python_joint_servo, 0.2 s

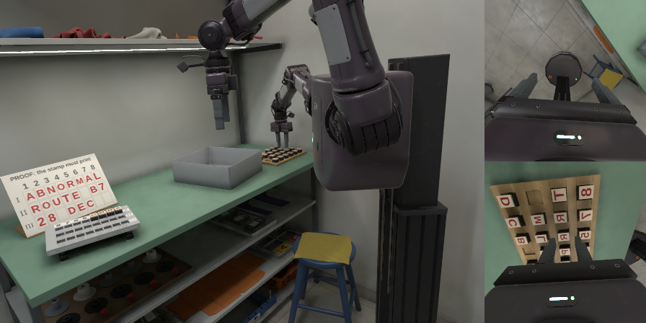R joints -32 112 -58 45 3 64 -127, 192 -836 67, -2 1 -100, -78 63 2, 38. L joints 166 9 -124 105 -49 68 -172, 374 6 344, 0 0 -100, 0 -100 0, 110. Torso joints 667. Base. Camera 254 840 469, 9 -96 -27, -99 -7 -8
right.servo_j([-0.567, 1.953, -1.014, 0.786, 0.056, 1.113, -2.214])
right.gripper.move(0.038)
left.servo_j([2.898, 0.162, -2.171, 1.827, -0.853, 1.179, -3.007])
left.gripper.move(0.110)
torso.move(0.667)
base.move(0.000, 0.000, 0.000)

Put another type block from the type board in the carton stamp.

right.servo_j([-0.663, 1.911, -0.927, 0.761, 0.065, 1.079, -2.205])
left.servo_j([2.898, 0.165, -2.173, 1.830, -0.853, 1.178, -3.008])
